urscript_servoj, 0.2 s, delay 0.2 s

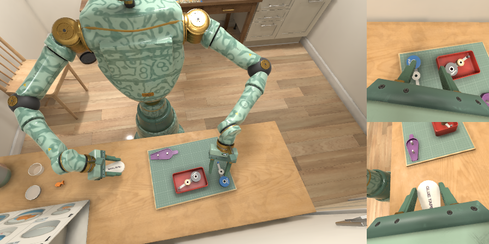R joints 61 46 -72 88 -98 72 -86, 479 -161 933, -3 61 -79, 100 6 1, 54. L joints 68 56 -85 98 63 -49 -129, 566 272 939, 58 -20 -79, -32 -95 0, 58. Torso joints 393. Base. Camera 725 76 1727, -47 9 -88, 15 99 2
servoj([1.0577, 0.8102, -1.2579, 1.5332, -1.7187, 1.2642, -1.4962]) # right
rq_move(129) # right
servoj([1.1831, 0.9789, -1.4859, 1.7155, 1.0925, -0.8605, -2.2545]) # left
rq_move(121) # left
set_torso([0.393])
set_base([0.000, 0.000, 0.0000])

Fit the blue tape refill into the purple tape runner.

rq_move(152) # right
servoj([1.1548, 1.0421, -1.4831, 1.6573, 1.0914, -0.7682, -2.3181]) # left
